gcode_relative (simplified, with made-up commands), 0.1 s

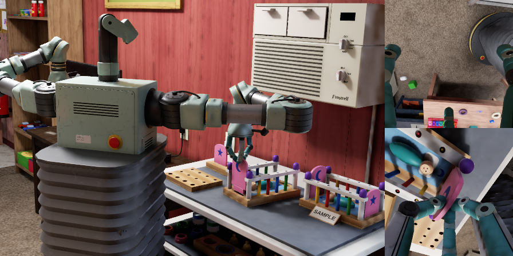R 278 -389 168, 4 0 -100, -73 68 -3, 3, tips 0 -13 147, 5 5 144, -7 5 143. L 369 372 288, 0 0 -100, 0 -100 0, 142, tips 0 82 147, 71 -41 147, -71 -41 147. Base. Camera -1393 -652 669, 94 25 -23, 26 -97 2

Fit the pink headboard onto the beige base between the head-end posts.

T1 G91 G1 X0.0 Y0.2 Z-2.2 A0.2 B0.1 C-0.3 S9.2
